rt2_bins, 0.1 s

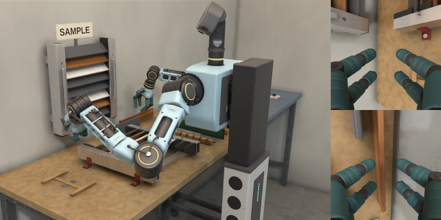R 643 -277 97, 39 0 -92, 92 1 39, 27, tips 19 -21 131, 19 22 131, -19 22 131, -19 -22 131. L 458 385 190, 64 -40 -65, -71 -1 -70, 26, tips 19 21 131, 19 -21 131, -19 -21 131, -19 21 131. Base. Camera -601 1305 694, 54 -79 -29, -82 -57 1

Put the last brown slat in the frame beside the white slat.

0 128 128 122 128 128 128 194 128 128 128 128 128 128 128 128 128 128 128 128 128 128 128 128 128 128 196 128 128 128 128 128 128 128 128 128 128 128 128 128 128 128
